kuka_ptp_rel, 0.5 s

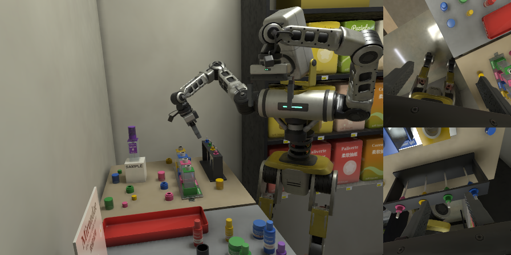R joints 51 138 -74 122 -58 86 -149, 87 -460 1008, -27 32 -91, -77 -64 0, 59. L joints 138 6 -106 70 138 -98 61, 404 -9 1237, 0 0 -100, 0 -100 0, 110. Torso joints 421. Base. Camera 1290 244 1395, -83 -51 -24, -51 86 -5

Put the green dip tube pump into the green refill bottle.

R: PTP_REL {A1 -1.35, A2 -1.59, A3 -2.11, A4 0.80, A5 2.77, A6 2.52, A7 0.32}
